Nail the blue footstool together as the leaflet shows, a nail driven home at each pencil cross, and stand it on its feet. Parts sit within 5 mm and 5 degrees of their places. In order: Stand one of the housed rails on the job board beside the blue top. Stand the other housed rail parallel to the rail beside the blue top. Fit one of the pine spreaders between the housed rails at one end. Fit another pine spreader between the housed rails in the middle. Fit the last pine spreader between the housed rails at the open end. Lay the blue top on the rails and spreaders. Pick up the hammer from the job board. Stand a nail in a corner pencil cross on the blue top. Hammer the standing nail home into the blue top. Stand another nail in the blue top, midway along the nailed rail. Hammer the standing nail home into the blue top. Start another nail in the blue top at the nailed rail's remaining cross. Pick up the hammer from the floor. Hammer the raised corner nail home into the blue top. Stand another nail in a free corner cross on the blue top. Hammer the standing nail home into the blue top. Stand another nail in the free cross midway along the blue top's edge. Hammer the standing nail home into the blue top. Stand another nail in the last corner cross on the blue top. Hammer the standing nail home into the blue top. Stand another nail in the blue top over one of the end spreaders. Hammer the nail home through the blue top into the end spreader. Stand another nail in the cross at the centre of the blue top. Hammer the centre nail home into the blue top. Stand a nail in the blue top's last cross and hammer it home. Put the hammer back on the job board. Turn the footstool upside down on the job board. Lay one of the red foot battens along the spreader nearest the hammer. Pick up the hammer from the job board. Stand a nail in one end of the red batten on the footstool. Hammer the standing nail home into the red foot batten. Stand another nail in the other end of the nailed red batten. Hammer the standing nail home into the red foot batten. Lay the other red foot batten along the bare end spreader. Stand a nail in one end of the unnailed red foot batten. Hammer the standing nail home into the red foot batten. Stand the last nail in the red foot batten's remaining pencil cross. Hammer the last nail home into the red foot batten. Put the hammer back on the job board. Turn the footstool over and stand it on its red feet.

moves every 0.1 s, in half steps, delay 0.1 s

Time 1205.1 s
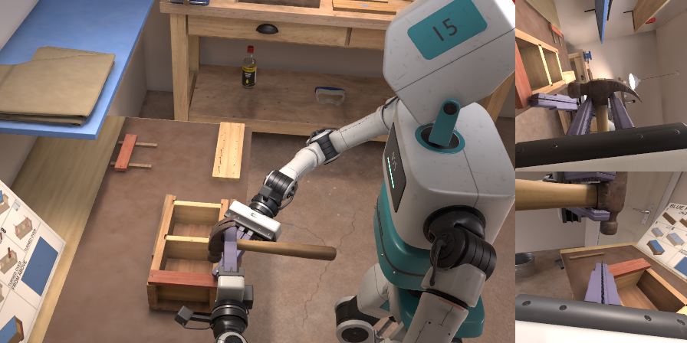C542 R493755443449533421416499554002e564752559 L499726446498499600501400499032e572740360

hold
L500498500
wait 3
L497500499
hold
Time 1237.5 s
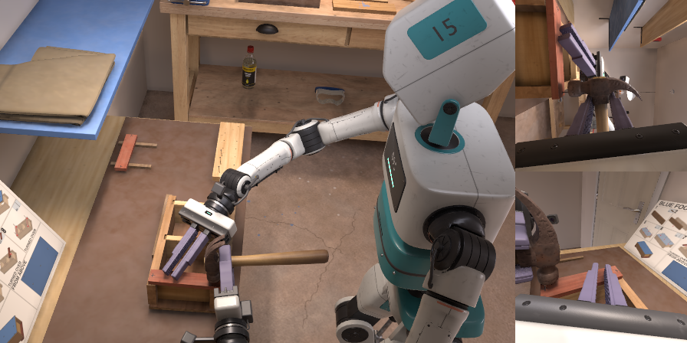C542 R467755443449533421416500554014e551739553 L497741448490495599483402493031e577748364

L507330477535500544500
L506442492509500514500
L493632517474500464500
L485730526455500439500e506496492
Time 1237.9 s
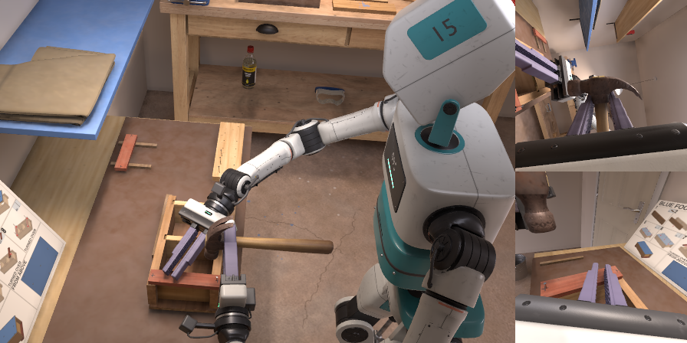C542 R467755443449533421416500554014e551739553 L498724446492483598500401483030e576748364

L497548503494500487500e503498497
L510364480523498541500e498500501
L509380482510500539500e496486489
L510502499472500511500e495466472
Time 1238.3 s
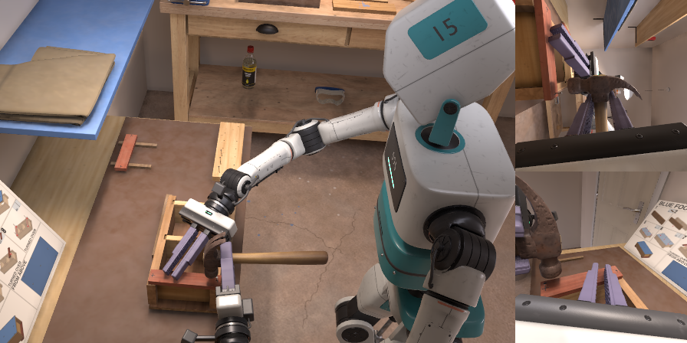C542 R466755443449533421416500554014e551739553 L498725446492484598500401484030e576747363

L503550503473498496500e503478478
L498520501
hold
hold
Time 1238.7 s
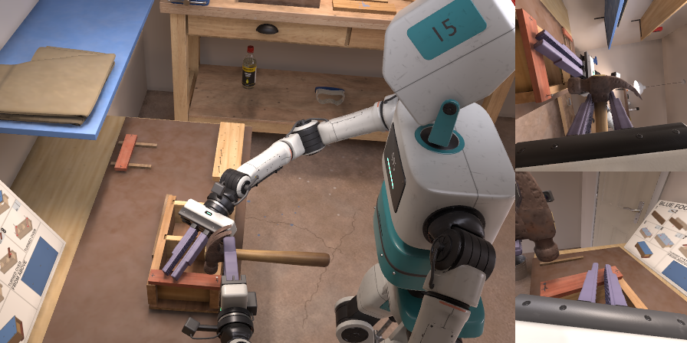C542 R467755443449533421416500554014e551739553 L499732447491500600499400499030e577744360

L500480500494500548500
L500464500490500595500
L498464501490500612500e490516522
L498474501490500612500e491518524
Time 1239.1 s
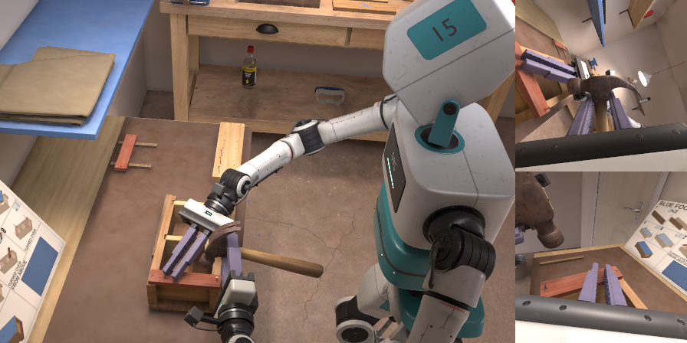C542 R467755443449533421416500554014e551739553 L499727447491500600544410504030e575747364

L498478501490500614500e491520526
L500482500491500604500e493520525
L500488500495500563500e497512516
L498498501499500523511e499504504
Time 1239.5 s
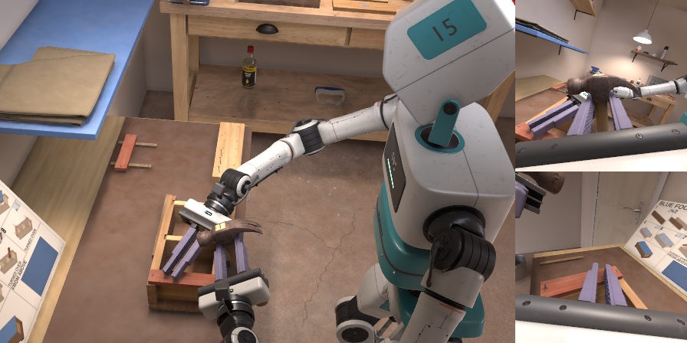C542 R467755443449533421416500554014e551739553 L499723447491501600595469509030e574750368

hold
hold
hold
hold
